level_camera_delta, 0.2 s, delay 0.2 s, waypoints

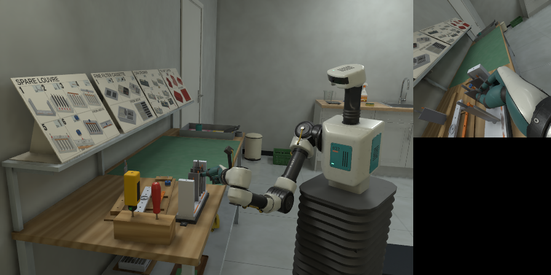R -13 449 1222, -90 29 32, 36 8 93, 0, tips 15 37 124, 17 51 125, 7 45 62, -10 43 56, -22 42 51. Base. Camera 580, 1 23 97, 100 -2 0

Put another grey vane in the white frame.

R501505502499498500501t506527488i506473485m500500500r500500500l501499501 B500500500
